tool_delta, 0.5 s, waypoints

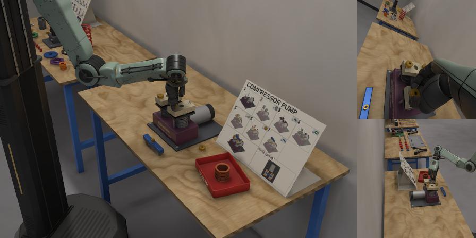R -27 912 1550, 1 100 0, 2 0 100, 19, tips 19 37 149, 31 74 150, 8 75 150, -13 49 78. Base. Camera 1103, 0 54 84, 100 1 0

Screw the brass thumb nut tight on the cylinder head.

R501500500500501555484t502515496i499493498m499491497r500501493 B500500500
